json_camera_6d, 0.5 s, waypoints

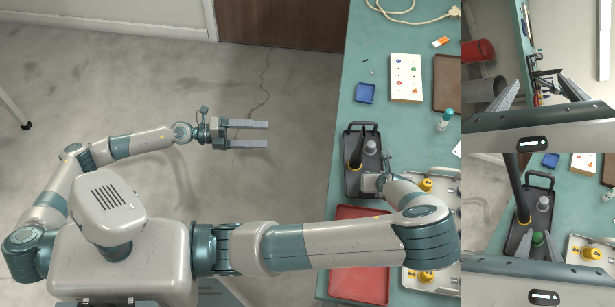R 431 65 1406, 8 -10 99, 100 -1 -8, 29. L 104 -58 1466, 100 3 -7, -5 -49 -87, 103. Camera 2213, -8 -49 -87
{"right": {"position": [0.431, 0.065, 1.406], "rotation": [-0.022, -0.995, -0.097, 0.996, -0.014, -0.085], "gripper": 0.029}, "left": {"position": [0.104, -0.058, 1.466], "rotation": [0.056, -0.870, 0.490, -0.045, -0.492, -0.869], "gripper": 0.103}}

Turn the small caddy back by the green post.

{"right": {"position": [0.437, 0.077, 1.400], "rotation": [0.164, -0.979, -0.124, 0.963, 0.186, -0.195], "gripper": 0.020}, "left": {"position": [0.103, -0.058, 1.465], "rotation": [0.058, -0.870, 0.489, -0.047, -0.492, -0.869], "gripper": 0.103}}
